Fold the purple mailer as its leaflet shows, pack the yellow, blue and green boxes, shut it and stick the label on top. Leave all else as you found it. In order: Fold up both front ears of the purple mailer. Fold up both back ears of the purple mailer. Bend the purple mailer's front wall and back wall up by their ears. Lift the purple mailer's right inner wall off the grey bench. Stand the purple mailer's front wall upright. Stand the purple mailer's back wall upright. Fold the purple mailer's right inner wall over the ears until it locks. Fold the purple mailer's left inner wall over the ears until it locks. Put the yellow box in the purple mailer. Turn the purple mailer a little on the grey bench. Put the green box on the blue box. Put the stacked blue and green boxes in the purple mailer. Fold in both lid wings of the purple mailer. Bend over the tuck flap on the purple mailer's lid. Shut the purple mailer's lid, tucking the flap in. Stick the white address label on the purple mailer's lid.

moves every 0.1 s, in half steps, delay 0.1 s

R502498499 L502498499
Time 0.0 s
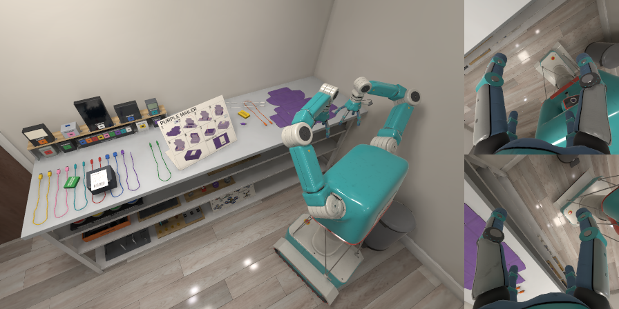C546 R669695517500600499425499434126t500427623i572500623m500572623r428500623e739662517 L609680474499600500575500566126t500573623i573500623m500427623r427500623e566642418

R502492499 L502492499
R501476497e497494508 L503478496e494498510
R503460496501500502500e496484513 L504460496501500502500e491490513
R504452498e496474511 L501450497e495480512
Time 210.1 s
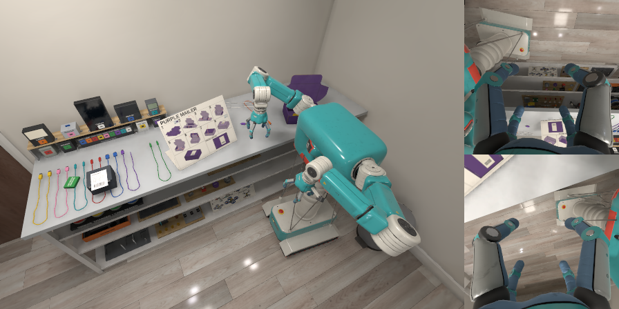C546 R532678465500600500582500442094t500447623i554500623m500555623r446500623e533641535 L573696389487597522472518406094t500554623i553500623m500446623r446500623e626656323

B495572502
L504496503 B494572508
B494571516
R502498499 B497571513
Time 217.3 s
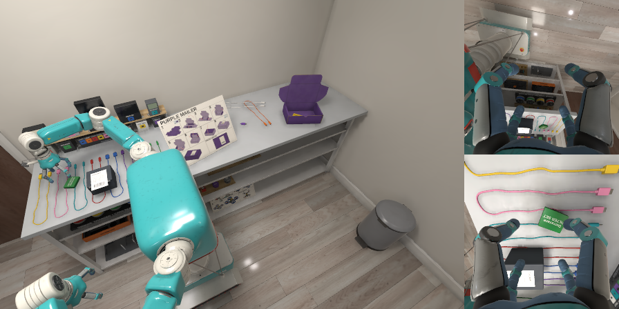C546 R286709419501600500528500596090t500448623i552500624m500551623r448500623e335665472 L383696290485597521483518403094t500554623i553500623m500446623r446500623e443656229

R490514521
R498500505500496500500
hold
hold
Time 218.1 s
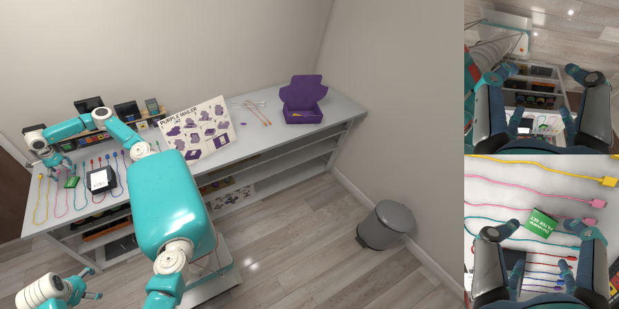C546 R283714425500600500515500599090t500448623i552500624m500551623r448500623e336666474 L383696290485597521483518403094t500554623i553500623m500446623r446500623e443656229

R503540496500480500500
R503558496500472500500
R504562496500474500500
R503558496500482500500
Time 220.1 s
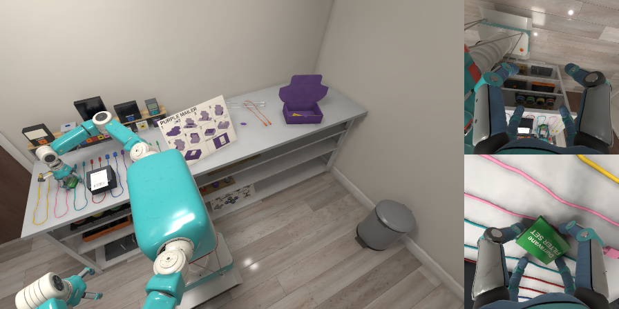C546 R284734423500600500491500600071t500457623i543500624m500541623r459500623e335673475 L383696290485597521483518403094t500554623i553500623m500446623r446500623e443656229

Rt500501500i495500500m500499500r505500500
Ri495500500r505500500
Ri494500500r505500500
Ri499500500r505500500
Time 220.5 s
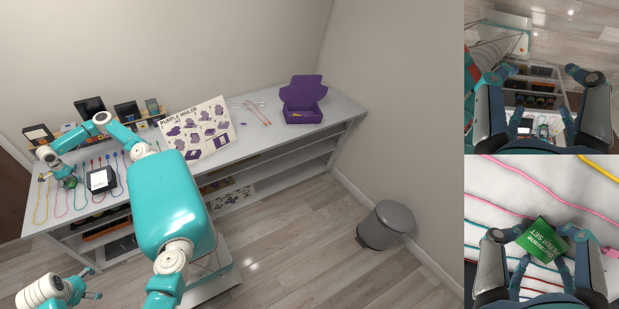C546 R284734423500600500491500600068t500459624i538500624m500540623r464500623e335673475 L383696290485597521483518403094t500554623i553500623m500446623r446500623e443656229

Rr505500500
Rr505500500
Rr505500500
Rr506500500
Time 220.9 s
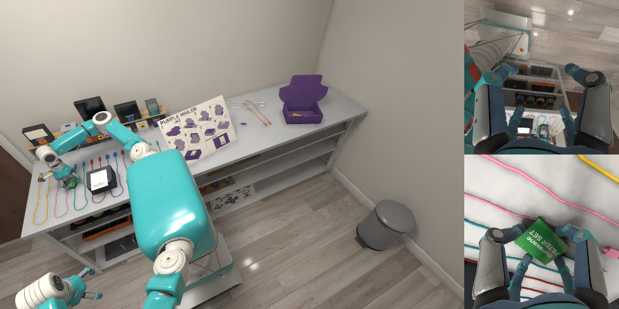C546 R284734423500600500491500600068t500458624i537500624m500540623r469500623e335673475 L383696290485597521483518403094t500554623i553500623m500446623r446500623e443656229

Rt500502499i497500499m500498499r502500499
Rt500507498i490500497m500491498r508500497
Rt500511498i483500496m500484497r513500495
Rt500513498i481500495m500481496r517500494
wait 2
Rr516500494
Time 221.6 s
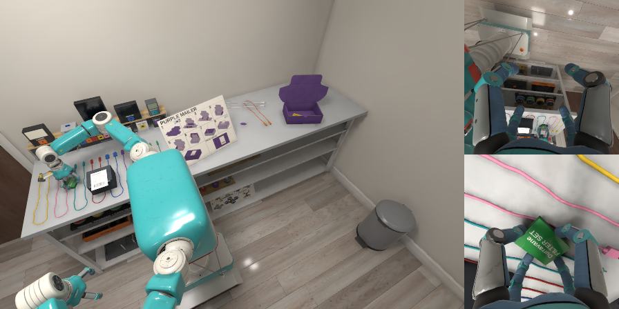C546 R284734423500600500491500600064t500461623i535500623m500538623r472500623e335673475 L383696290485597521483518403094t500554623i553500623m500446623r446500623e443656229

Rt500512497
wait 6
R501480502
R501462502
R500442500
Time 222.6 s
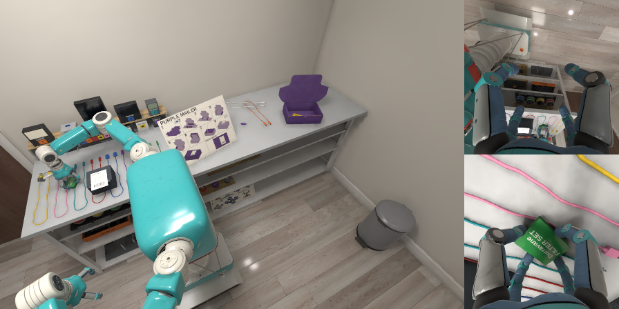C546 R284733423500600500491500600064t500461623i535500623m500538623r472500623e335673475 L383696290485597521483518403094t500554623i553500623m500446623r446500623e443656229

R502430499
R503432501
R501444502
R501466502
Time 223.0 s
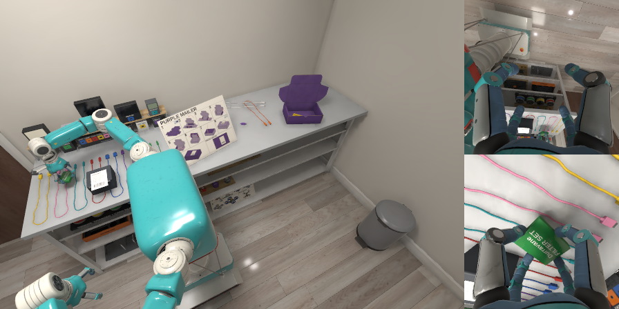C546 R284719423500600500491500600064t500461623i535500623m500538623r472500623e335669475 L383696290485597521483518403094t500554623i553500623m500446623r446500623e443656229

R502486499
hold
hold
hold
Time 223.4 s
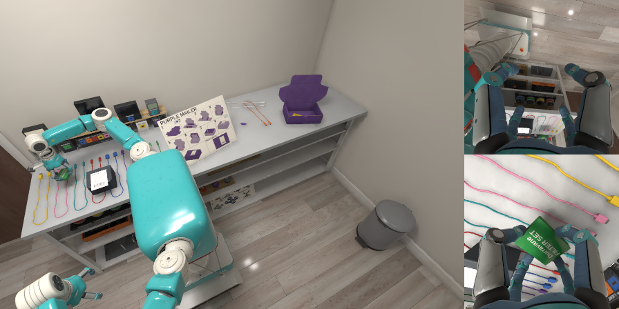C546 R284715423500600500491500600064t500461623i535500623m500538623r472500623e335668474 L383696290485597521483518403094t500554623i553500623m500446623r446500623e443656229

R501476502
R502454499
R511436486501506502500
R522430469500516500500
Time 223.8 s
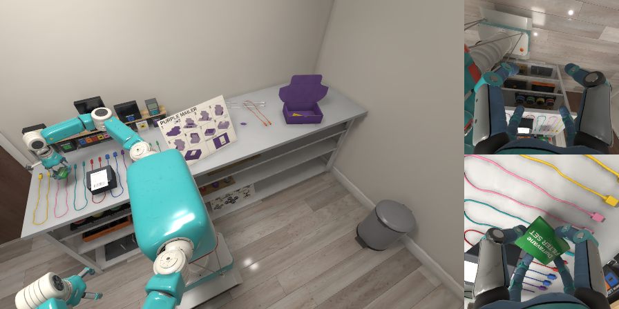C546 R284711423500600500491500600064t500461623i535500623m500538623r472500623e335666474 L383696290485597521483518403094t500554623i553500623m500446623r446500623e443656229

R537440445500528500500e491476478
R551452423498536501500
R560458411498542501500
R561462408500544500500
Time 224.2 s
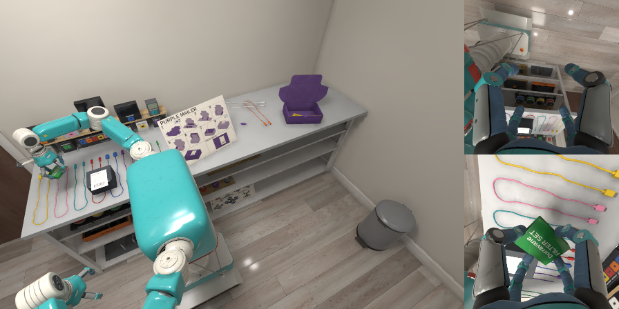C546 R291698411500600500510500599064t500461623i535500623m500538623r472500623e333662469 L383696290485597521483518403094t500554623i553500623m500446623r446500623e443656229

R560462407500546500500
R561460408498546501500
R561460408498544501500e486460437
R559462409498546501500e492452430
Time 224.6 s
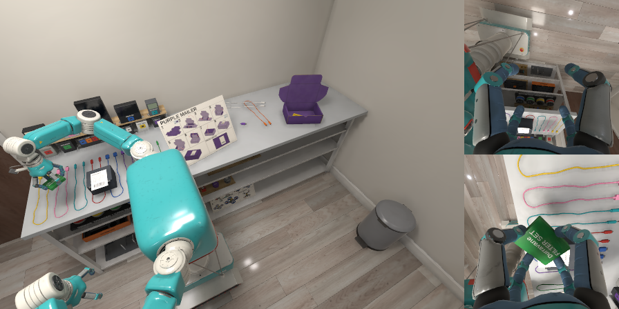C546 R305690391500600500543500590064t500461623i535500623m500538623r472500623e327658456 L383696290485597521483518403094t500554623i553500623m500446623r446500623e443656229

R561460408497546499500e493458425
R559462412499544498500
R551466423500538500500
R543474438498530501500
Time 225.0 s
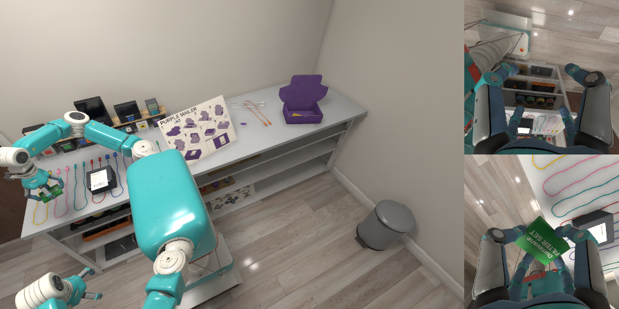C546 R318682371500600500570500571064t500461623i535500623m500538623r472500623e326649440 L383696290485597521483518403094t500554623i553500623m500446623r446500623e443656229

R525484465498518501500
R508492489
R502496499
hold
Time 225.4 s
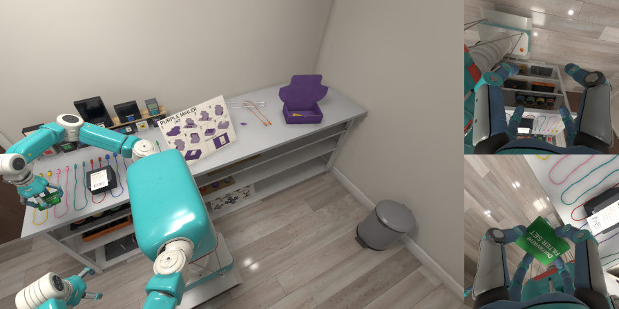C546 R323678362499600500580500560064t500461623i535500623m500538623r472500623e326645431 L383696290485597521483518403094t500554623i553500623m500446623r446500623e443656229

hold
B499500500
B494500500
B488500499
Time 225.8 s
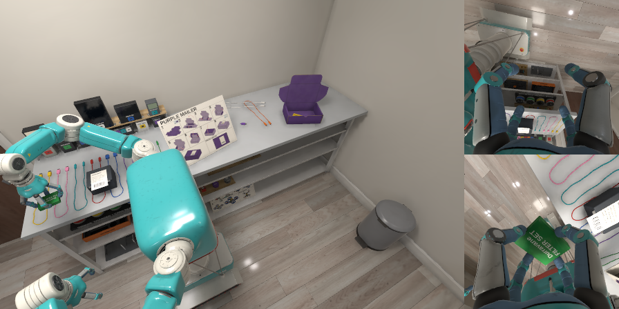C546 R324678362500600500580500560064t500461623i535500623m500538623r472500623e326645431 L383696290485597521483518403094t500554623i553500623m500446623r446500623e443656229

B483500498
B477500498
R503496501500502500500 B471500498
B465500498
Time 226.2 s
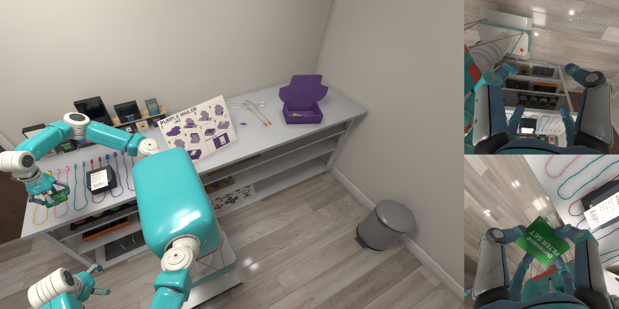C546 R330678365500600500580500560064t500461623i535500623m500538623r472500623e334645435 L390696293485597521482518403094t500554623i553500623m500446623r446500623e450656233

B459500497
B455500496
B450500496
B446500495
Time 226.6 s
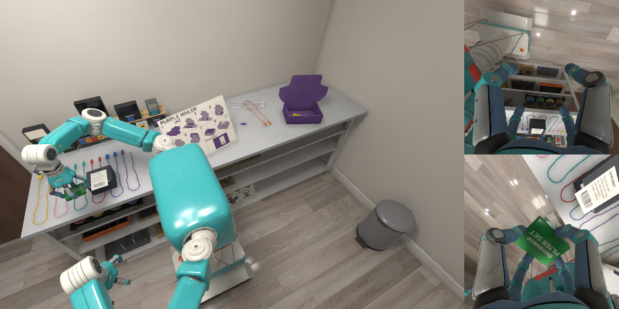C546 R346678373500600500581500559064t500461623i535500623m500538623r472500623e350645443 L405696301485597521482518403094t500554623i553500623m500446623r446500623e464656240

B442500495
B438500495
B435499494
B433499494
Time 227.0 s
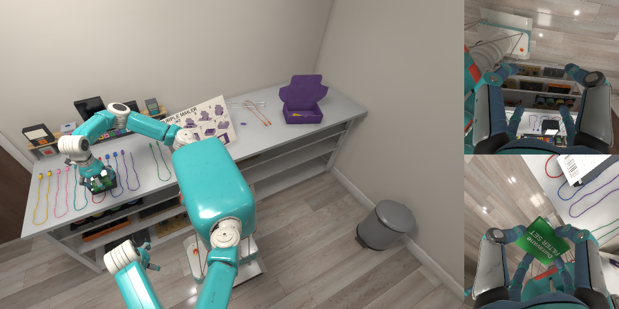C546 R369678385500600500582500558064t500461623i535500623m500538623r472500623e374645455 L428696312486597521480518404094t500554623i553500623m500446623r446500623e486656251

B431500492
B429500491
B429500492
B429500491
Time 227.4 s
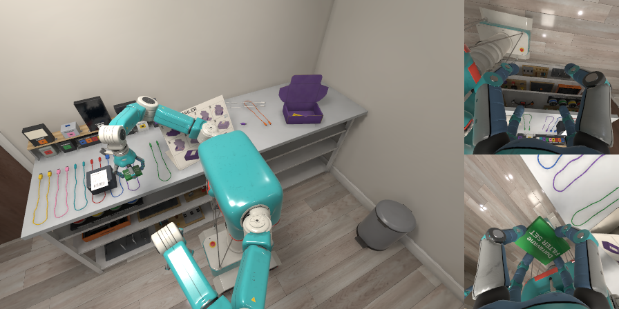C546 R397678399500600500582500557064t500461623i535500623m500538623r472500623e403645469 L455696326486597521479518404094t500554623i553500623m500446623r446500623e513656263

B428500491
B429500491
B430500490
B432500490
